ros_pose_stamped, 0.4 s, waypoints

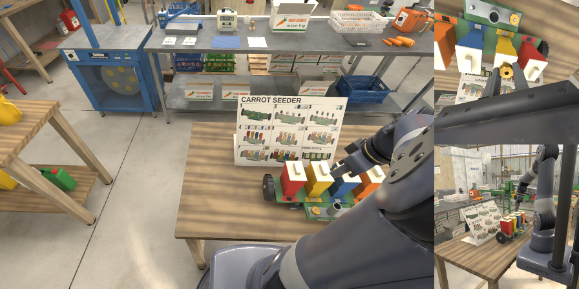R 335 -185 239, 21 13 -97, -52 85 1, 24. Base. Camera 18 156 716, 65 2 -76, 4 -100 0
pose: {position: {x: 0.3355, y: -0.1849, z: 0.2387}, orientation: {x: -0.267, y: 0.956, z: 0.036, w: 0.119}}
gripper: {position: 0.0241}
base: {forward: 0.0000, left: 0.0000, turn_left: 0.000}

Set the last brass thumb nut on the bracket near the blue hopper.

pose: {position: {x: 0.2911, y: -0.2630, z: 0.2170}, orientation: {x: -0.341, y: 0.932, z: 0.043, w: 0.114}}
gripper: {position: 0.0007}
base: {forward: 0.0000, left: -0.0001, turn_left: 0.000}
